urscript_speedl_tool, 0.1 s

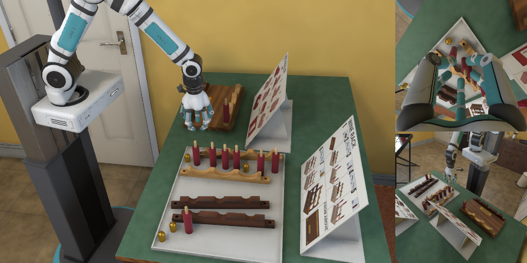R -57 853 1197, 1 100 0, 96 -1 -29, 41, tips 0 -28 147, 28 -9 147, 17 23 146, -17 23 147, -28 -9 147. Base. Camera 1043, -4 60 80, 100 7 0

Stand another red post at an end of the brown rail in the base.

speedl(in_tool([-0.083, -0.018, 0.093, 0.05, 0.03, -0.04]), a=5)
rq_move(189)
set_thumb([0.000, 0.000, 0.000])
set_index([0.000, 0.000, 0.000])
set_middle([0.000, 0.000, 0.000])
set_ring([0.000, 0.000, 0.000])
set_little([0.000, 0.000, 0.000])
set_base([0.000, 0.000, 0.00])
